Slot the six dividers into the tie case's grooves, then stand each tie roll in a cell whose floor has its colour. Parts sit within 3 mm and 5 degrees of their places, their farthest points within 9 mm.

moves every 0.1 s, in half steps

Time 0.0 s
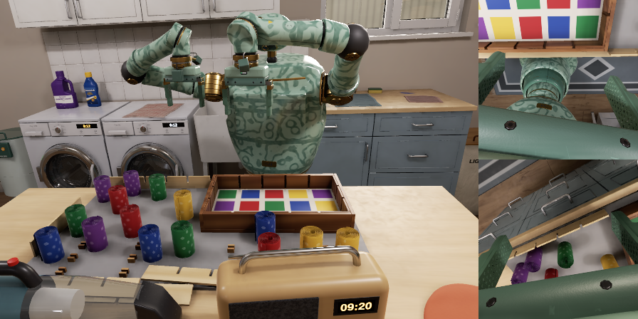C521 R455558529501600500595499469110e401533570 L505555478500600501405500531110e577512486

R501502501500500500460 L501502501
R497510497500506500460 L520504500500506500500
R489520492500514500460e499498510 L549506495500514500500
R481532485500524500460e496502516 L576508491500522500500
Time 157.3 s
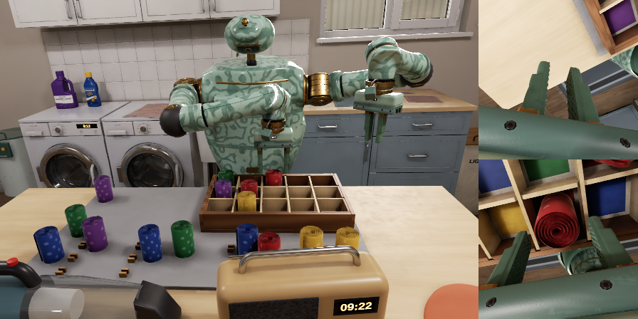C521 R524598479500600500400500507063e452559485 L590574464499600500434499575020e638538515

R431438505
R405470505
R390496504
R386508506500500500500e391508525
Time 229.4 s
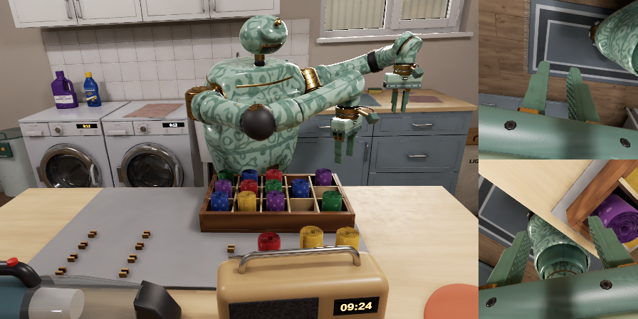C521 R582595489501600500435501424064e519555465 L641573543499600499401499513020e645540619

B506503560
B505502551
B503502537
B501501521
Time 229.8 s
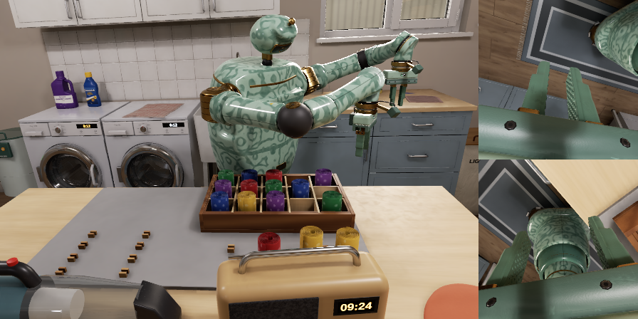C521 R598595501500600501447501415064e539555468 L648574563499600499400499498020e639540639

hold
hold
hold
hold
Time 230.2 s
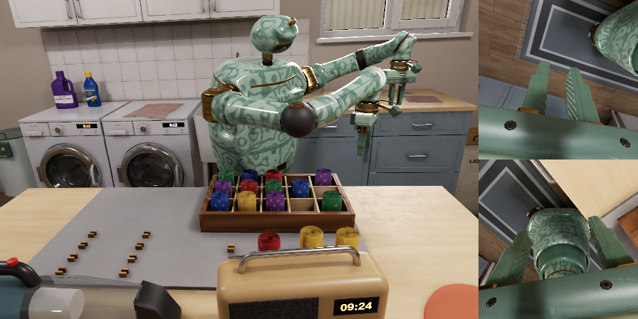C521 R598595501500600501448501415064e540555468 L648574564499600499400499497020e638540640

hold
hold
hold
R488502475 L499502504
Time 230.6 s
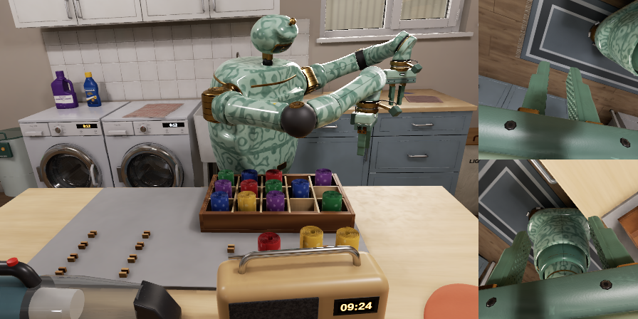C521 R599595501500600501448501415064e540555468 L648574564499600499400499497020e638540640

R475502445
R464502420
R459502407
R459502401
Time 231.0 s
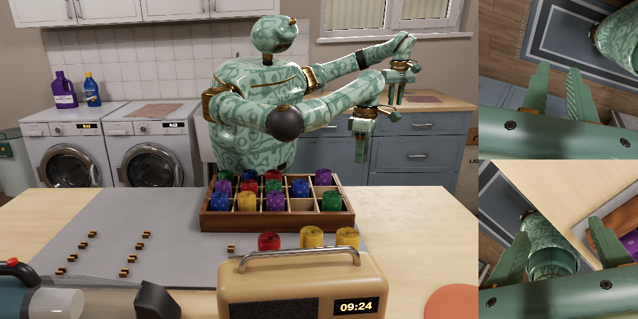C521 R591595484501600501448501415064e529554458 L647574564499600499400499497020e638540640

R459502401
R458502403
R458504403e419508463
R459504401
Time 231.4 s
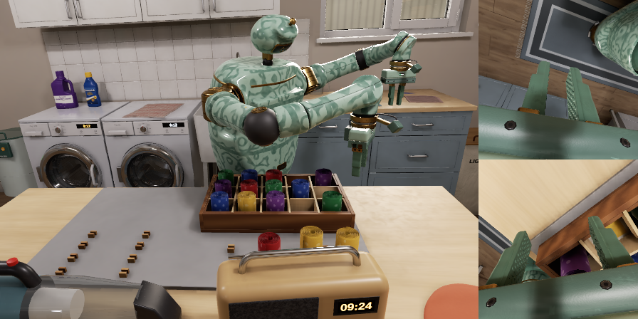C521 R582596462501600501448501414064e514553450 L647574564499600499400499497020e638540640

R458504400
R458502403
R458502403
R458502400
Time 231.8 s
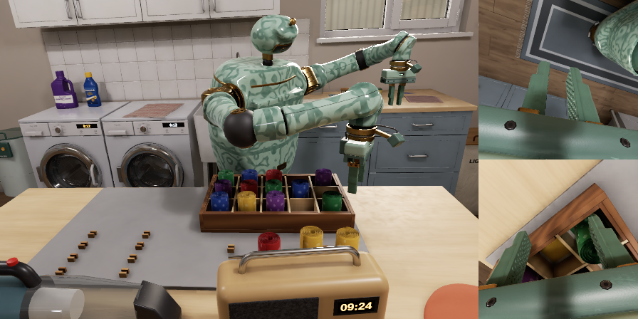C521 R573596439501600501448501415064e502552446 L647574564499600499400499497020e638540640

R458502403
R458502403
R459502404
R458502406
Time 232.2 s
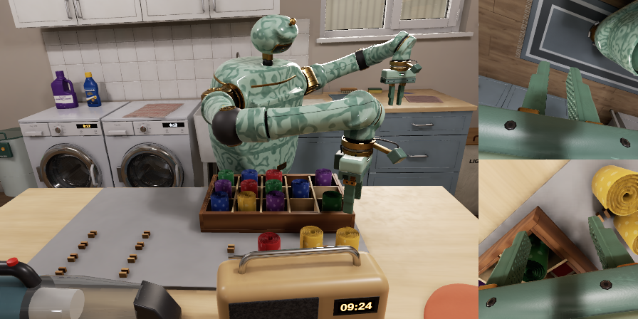C521 R564597417501600501448501415064e496550445 L647574564499600499400499497020e638540640

R459504413
R471514438
R483520466
R493516490
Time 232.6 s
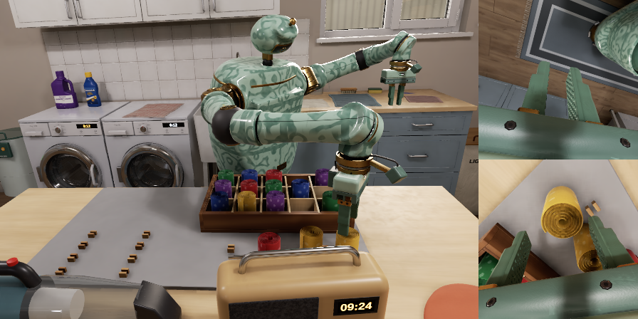C521 R557599401501600500448501415064e496550445 L647574564499600499400499497020e638540640

hold
R500502508500500500500
hold
hold
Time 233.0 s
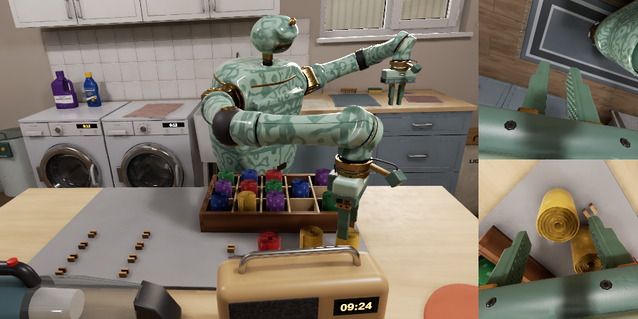C521 R557600400501600500448501415064e496550445 L647574564499600499400499497020e638540640

R501518507
R503534506
R500538506
R499534507
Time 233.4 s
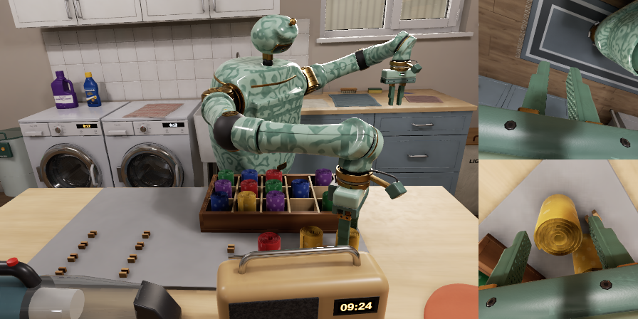C521 R557607400501600500448501415064e497553445 L648574564499600499400499497020e638540640

R499520507
hold
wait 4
R497498509
hold
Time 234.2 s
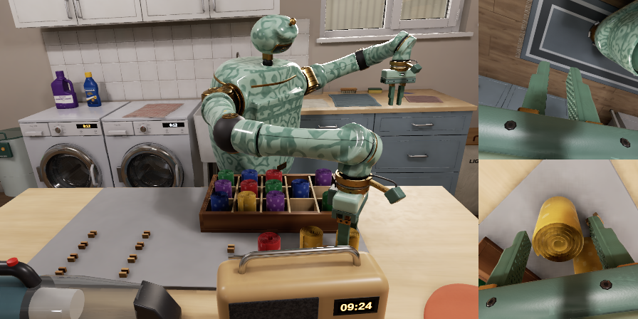C521 R557608400501600500448501415064e497554445 L647574564499600499400499497020e638540640

hold
hold
R499500507500498500480
hold
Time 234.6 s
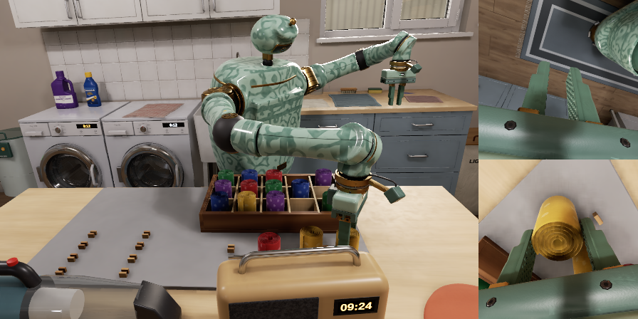C521 R557608400501600500449501414049e497554445 L647574564499600499400499497020e638540640

hold
hold
R500484508500500500494
R500456508
R500430520
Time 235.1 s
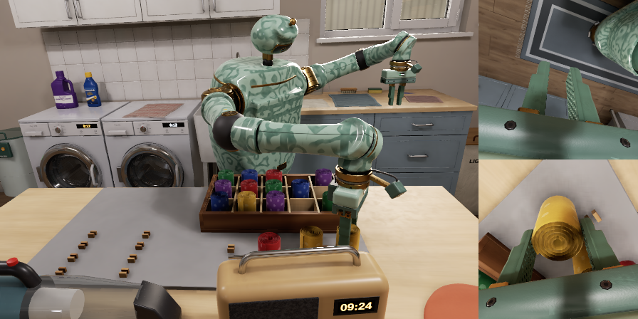C521 R557604400501600500449501414048e497552445 L647574564499600499400499497020e638540640

R502414538
R502420561
R502438583500502500500e479490499
R504458599
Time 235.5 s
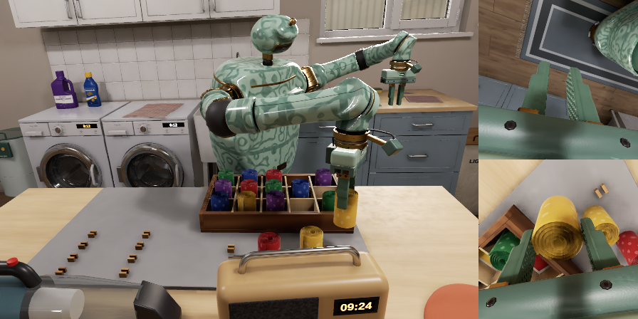C521 R558587412501600499448500414048e492545445 L648574564499600499400499497020e638540640

R504474607501500501500
R506482612
R506484614
R507486613
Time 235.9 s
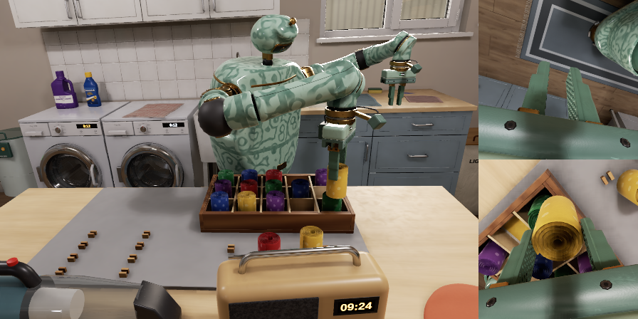C521 R558582434501600499448500414048e489544445 L648574564499600499400499497020e638540640

R507490610
R507508602
R507536582
R505554555
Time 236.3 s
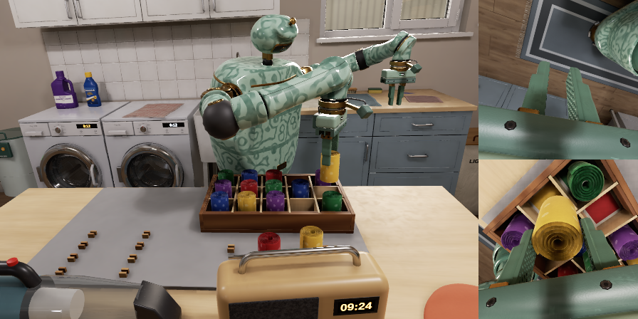C521 R559584454501600500448500414048e492547445 L647574564499600499400499497020e638540640

R503554528
R502540513500500500500
hold
R500504506
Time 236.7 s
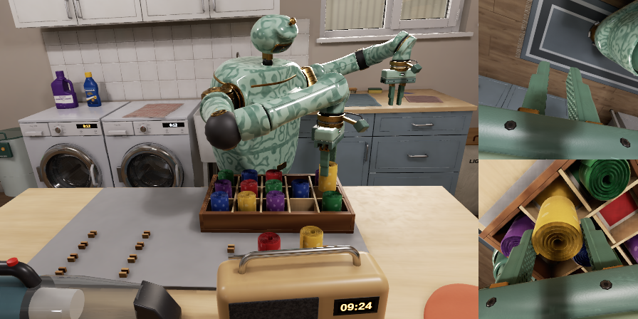C521 R560592458501600500448500414048e492552445 L647574564499600499400499497020e638540640

hold
hold
R501500504
hold
R504500504
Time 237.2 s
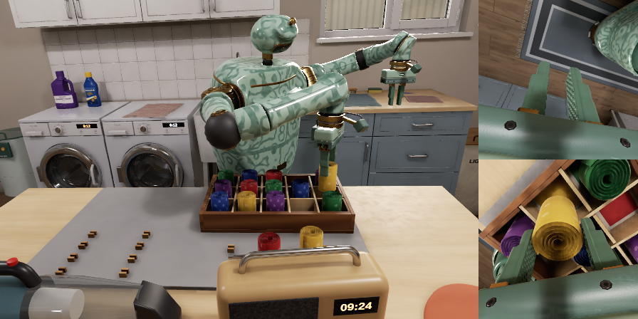C521 R560592458501600500448500414048e492552445 L647574564499600499400499497020e638540640

hold
hold
hold
R500520506
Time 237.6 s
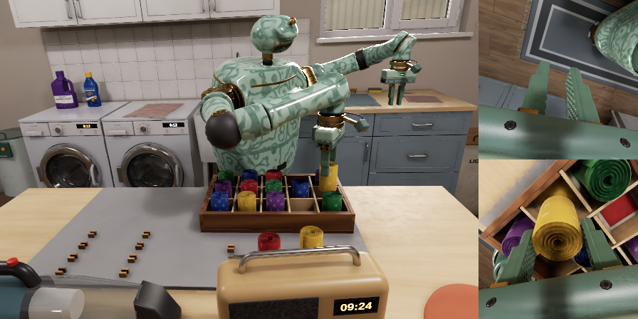C521 R560592458501600500448500414048e492552445 L647574564499600499400499497020e638540640

R501542507
R501552504
R501550504
R501540504
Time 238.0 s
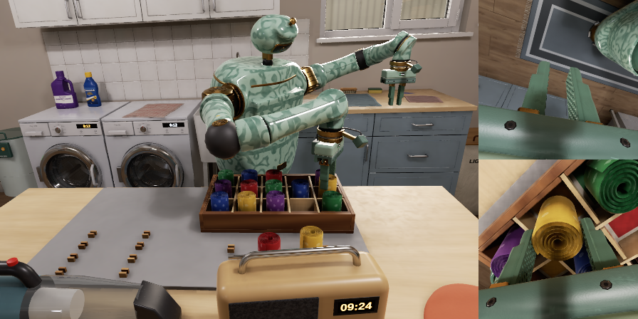C521 R560603458501600500448500414048e492558445 L647574564499600499400499497020e638540640

R501526504
R500512506
hold
hold
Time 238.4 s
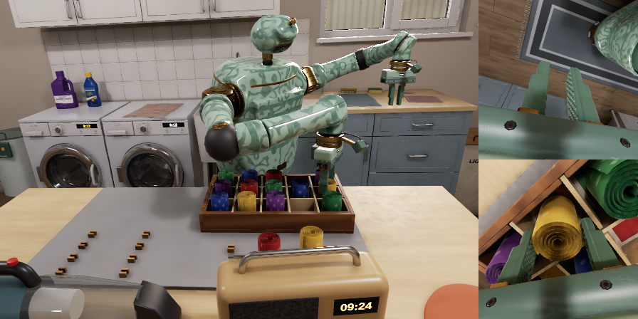C521 R560606458501600500448500414048e491560445 L647574564499600499400499497020e638540640

R501500504500500500515
hold
hold
hold
R501496504
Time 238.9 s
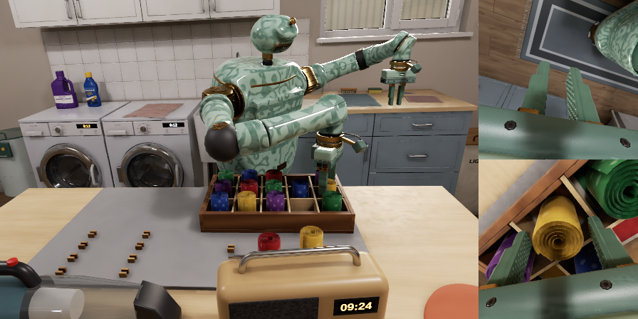C521 R560606458501600500448500414063e491560445 L647574564499600499400499497020e638540640

R501474504
R500448503
R490434490
R476436473
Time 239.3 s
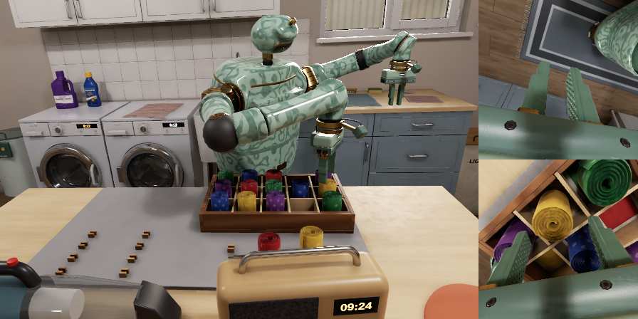C521 R558594456501600500448500414063e491554444 L648574564499600499400499497020e638540640

R458464451
R445494433
R440510424
R438510420
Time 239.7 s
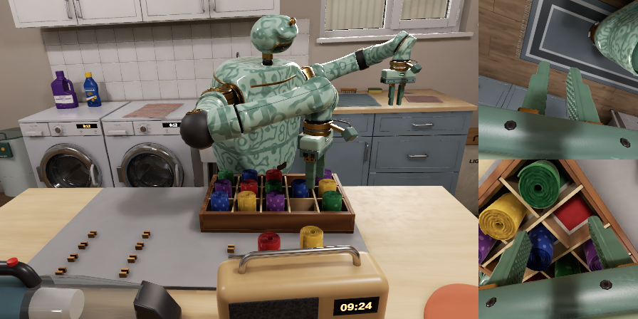C521 R546592440501600500448501414063e478551444 L647574564499600499400499497020e638540640

R438510423
R438510423
R438510420
R438510423
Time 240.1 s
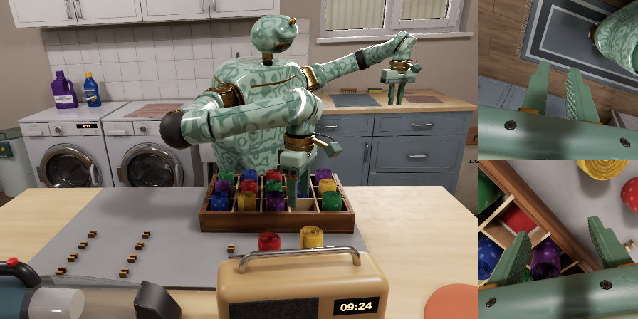C521 R533594421501600500448501414063e465551446 L647574564499600499400499497020e638540641

R440510424
R441508426500500500500
R441508426
R445510430
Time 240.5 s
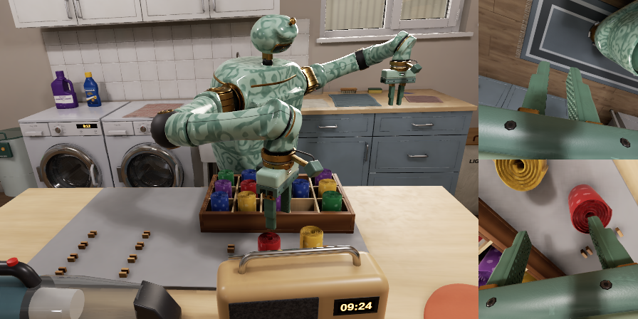C521 R519596404501600501448501414063e459551448 L647574564499600499400499497020e638540641

R463518452
R479524476
R491516494
hold
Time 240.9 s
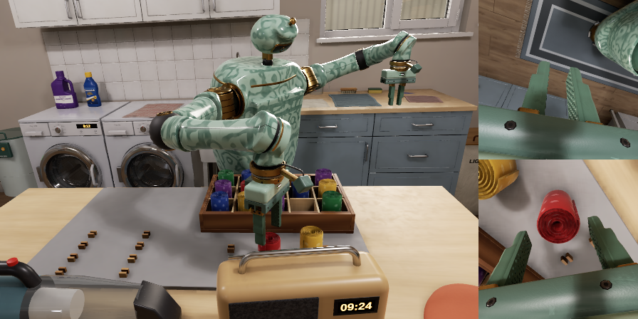C521 R515600398501600500448501414063e458552448 L647574564499600499400499497020e638540641

hold
hold
hold
R504518504
R506534506
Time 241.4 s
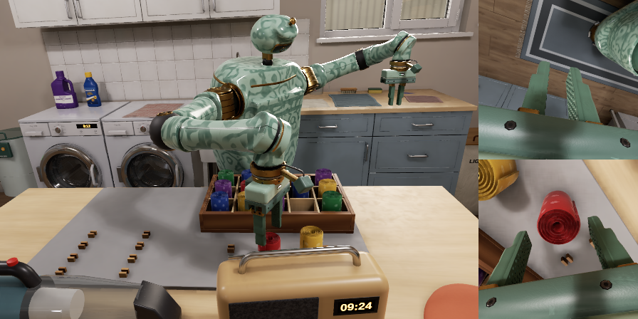C521 R515602398501600500448500414063e459553448 L647574564499600499400499497020e638540640

R503540506
R501534504
R500520506
hold
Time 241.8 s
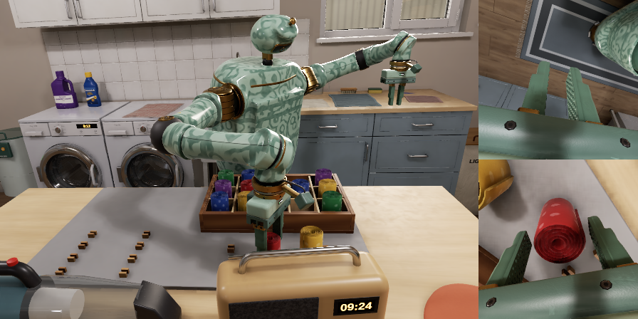C521 R515609398501600500448500414063e459555448 L647574564499600499400499497020e638540640

hold
hold
R501500504500498500480
hold
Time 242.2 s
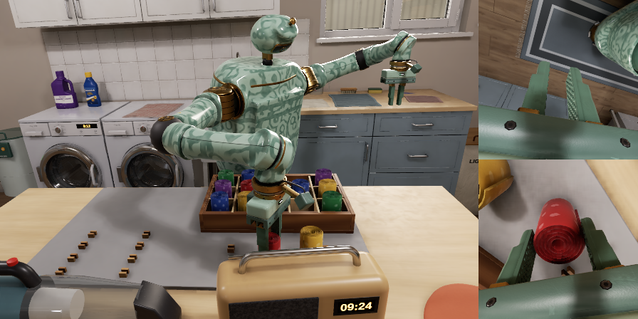C521 R515609397501600500449500414049e458555448 L647574564499600499400499497020e638540640

hold
hold
R501482507500500500494
R503452511
R515436531
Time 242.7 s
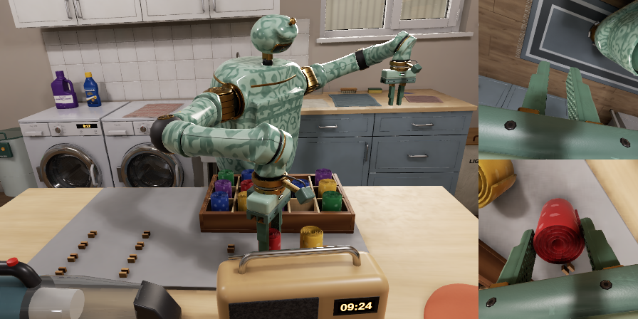C521 R516604398501600500449500414048e459553448 L647574564499600499400499497020e638540640

R533442560
R548454583
R555468593
R558476598
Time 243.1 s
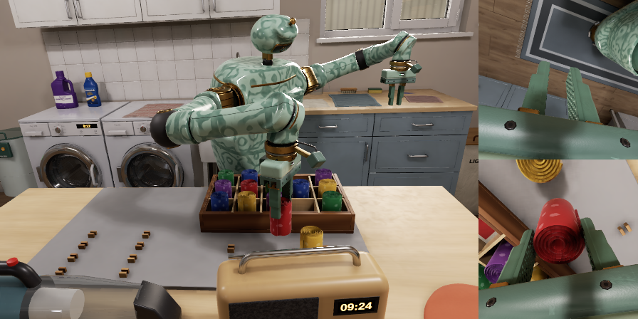C521 R524593413501600499449500414048e459550448 L647574564499600499400499497020e638540640

R559478603
R561480601
R558482598501502501500
R548498583
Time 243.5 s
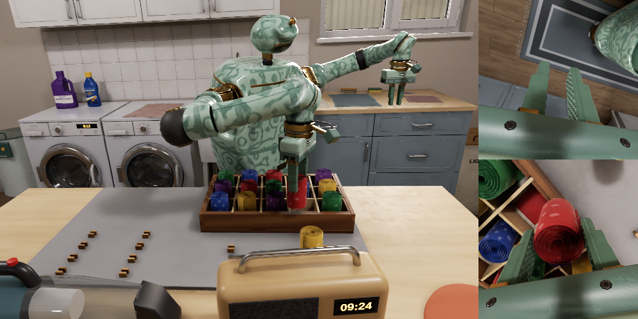C521 R537589434500600499449500414048e467549446 L647574564499600499400499497020e638540640

R530522552
R514528525
R504516513
hold
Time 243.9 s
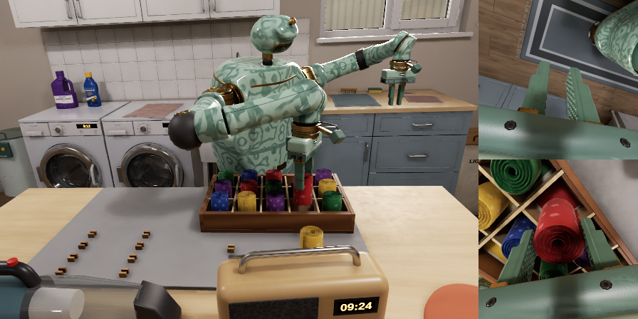C521 R541593440500600500448500414048e470551445 L647574564499600499400499497020e638540640

hold
hold
R503520503
R503540503500498500500
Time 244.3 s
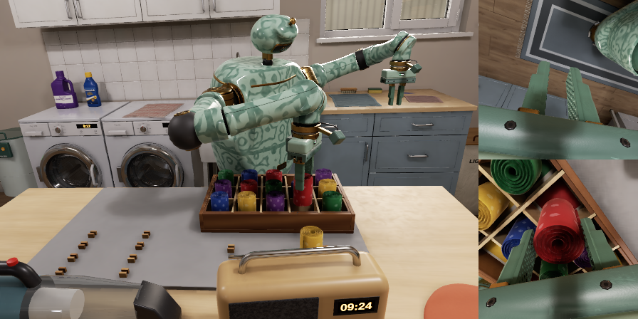C521 R541594440500600500448500414048e470552445 L647574564499600499400499497020e638540640

R501550504
R501550504
R501538504
R500524506
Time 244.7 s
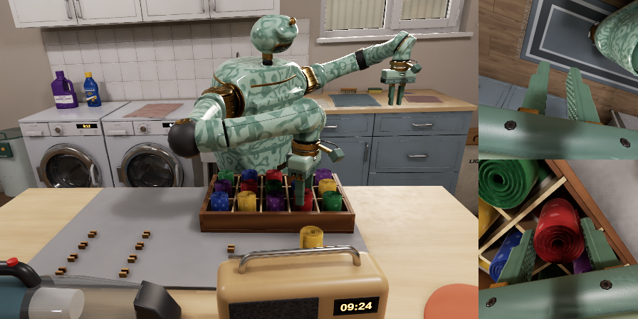C521 R541604440500600500449501414048e470557445 L647574564499600499400499497020e638540640

R503512506499500499500
hold
R501500504
hold
R500500506500500500515
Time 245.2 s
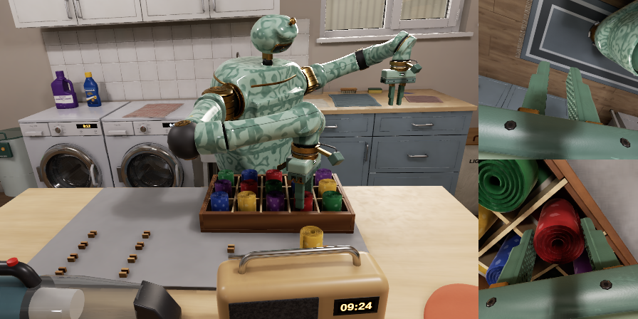C521 R541606440501600500449500414048e469557445 L647574564499600499400499497020e638540640

hold
R501500504
hold
R501496504
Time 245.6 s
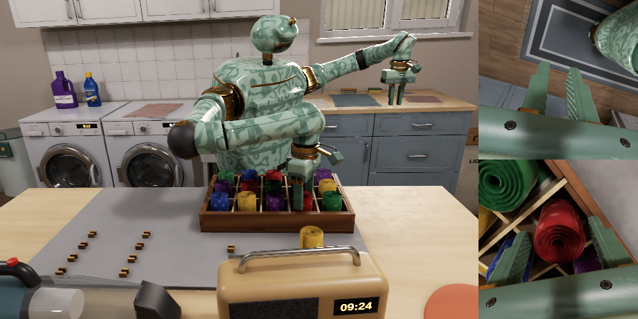C521 R541606440501600500449500414063e469557445 L647574564499600499400499497020e638540640

R501474504
R501448504
R501428496
R501426479
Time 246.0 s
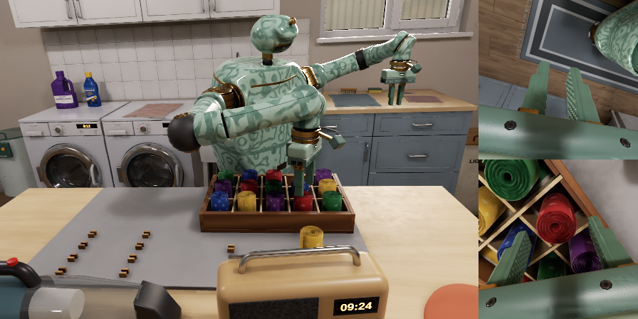C521 R541594439501600500449500414063e470553445 L647574564499600499400499497020e638540640

R498460448
R495502419
R493522404
R493524404500500500500
